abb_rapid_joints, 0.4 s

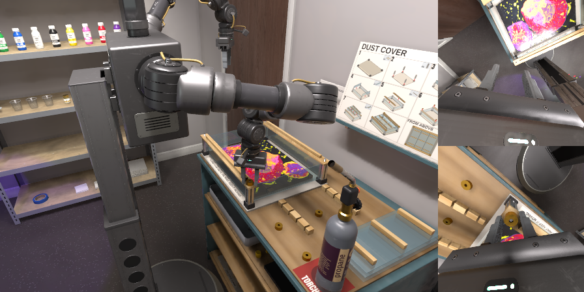R joints 81 18 -114 124 -72 -22 139, 352 -145 970, 0 0 -100, -81 58 0, 35. L joints 142 38 -130 119 -68 33 -54, 451 301 1304, 0 0 -100, -60 -80 0, 50. Torso joints 915. Base. Camera -41 -902 1588, 30 82 -48, 93 -36 -3
T_ROB_R: MoveAbsJ [80.7,18.5,-113.8,123.8,-72.2,-21.9,139.4], vmax, fine, tool0;
T_ROB_R: g_MoveTo 35.1;
T_ROB_L: MoveAbsJ [142.2,37.6,-130.0,118.6,-67.7,32.5,-53.7], vmax, fine, tool0;
T_ROB_L: g_MoveTo 50.0;
Set_torso [914.6];
Set_base [0.0,0.0,0.0];

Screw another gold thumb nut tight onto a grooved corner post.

T_ROB_R: MoveAbsJ [84.7,17.5,-115.8,126.4,-70.4,-19.9,141.8], vmax, fine, tool0;
T_ROB_L: MoveAbsJ [142.3,37.7,-130.0,118.6,-67.7,32.6,-53.8], vmax, fine, tool0;
Set_torso [913.6];
